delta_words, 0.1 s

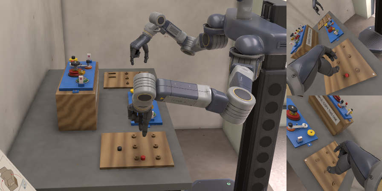R -13 579 1766, 0 100 0, -87 0 -50, 40, tips 15 9 124, 15 84 125, 7 44 74, -10 40 66, -21 39 60. L 12 600 1080, -1 100 1, 10 1 -99, 25, tips 15 -27 124, 23 -67 125, 6 -67 125, -10 -40 66, -22 -39 60. Base. Camera 693, 1 40 92, 100 -2 0

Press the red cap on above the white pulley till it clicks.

R right 0 tipaway 0 close 1t500500500i500500500m500500499r500500500l500500500 L left 1 down 12 near 27 tipnear 1 cw 1 open 1t500501500m500500500r500500499l500500500 B500500500
